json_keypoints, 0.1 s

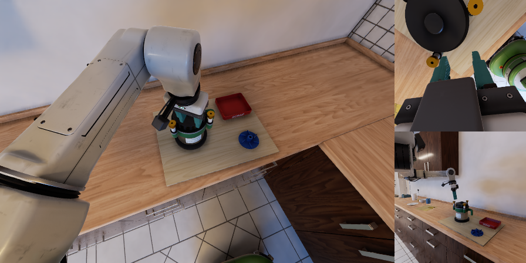R 765 133 241, 13 -10 -99, -60 -80 0, 42. Base. Head -14 59. Camera 508 179 601, 50 -13 -86, -25 -97 0
{"arm": {"points": [749.0, 144.7, 359.4, 783.5, 157.8, 241.1, 746.4, 108.2, 241.0]}, "base": [0.0, 0.0, 0.000], "head": [-0.250, 1.026]}

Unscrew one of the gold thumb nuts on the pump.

{"arm": {"points": [763.6, 158.0, 354.7, 798.5, 157.3, 235.7, 742.9, 129.9, 235.7]}, "head": [-0.248, 1.025]}
